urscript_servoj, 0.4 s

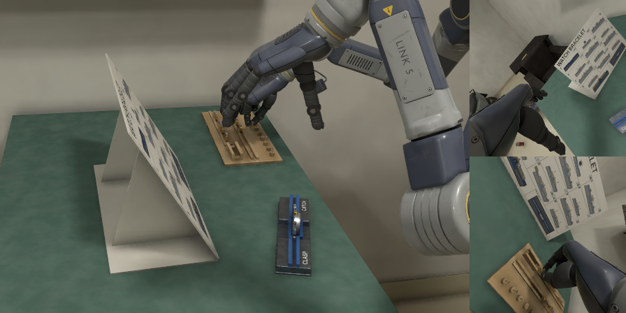R joints 60 39 -73 101 28 -69 -17, 537 -251 92, 20 -32 -93, 84 54 0, 0, tips 15 39 125, 16 55 126, 7 44 67, -10 41 59, -22 41 54. L joints 60 71 -35 111 62 -115 23, 437 321 341, 0 0 -100, -100 0 0, 96, tips 15 12 123, 21 -106 124, 4 -106 125, -13 -107 122, -28 -104 102. Torso joints 590. Base. Camera 370 1132 676, 13 -89 -44, -99 -16 3
servoj([1.0550, 0.6844, -1.2657, 1.7698, 0.4828, -1.2074, -0.2996]) # right
rq_move(255) # right
set_thumb([0.015, 0.039, 0.125]) # right
set_index([0.016, 0.055, 0.126]) # right
set_middle([0.007, 0.044, 0.067]) # right
set_ring([-0.010, 0.041, 0.059]) # right
set_little([-0.022, 0.041, 0.054]) # right
servoj([1.0457, 1.2398, -0.6124, 1.9450, 1.0891, -2.0012, 0.4001]) # left
rq_move(0) # left
set_thumb([0.015, 0.012, 0.123]) # left
set_index([0.021, -0.106, 0.124]) # left
set_middle([0.004, -0.106, 0.125]) # left
set_ring([-0.013, -0.107, 0.122]) # left
set_little([-0.028, -0.104, 0.102]) # left
set_torso([0.590])
set_base([0.000, 0.000, 0.0000])

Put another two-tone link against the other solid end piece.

servoj([1.0631, 0.7430, -1.3546, 1.7984, 0.8475, -1.1520, -0.7077]) # right
set_thumb([0.016, 0.047, 0.123]) # right
set_index([0.017, 0.048, 0.124]) # right
set_ring([-0.010, 0.041, 0.060]) # right
set_little([-0.021, 0.041, 0.054]) # right
servoj([1.0445, 1.2427, -0.6110, 1.9427, 1.0903, -2.0022, 0.4005]) # left
set_torso([0.589])
set_base([0.000, 0.000, -0.0002])
